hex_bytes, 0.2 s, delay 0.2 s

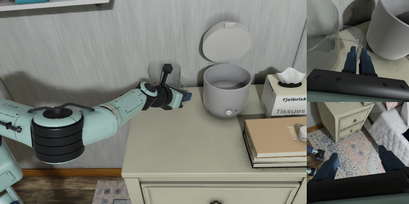R -386 249 30, 63 67 40, 76 -42 -49, 94. L 59 575 709, 59 53 61, 72 0 -70, 13. Camera 645, -6 64 76, 100 10 0

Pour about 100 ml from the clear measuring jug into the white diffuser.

80080080080080080000085B7FE7C5800800800FF6
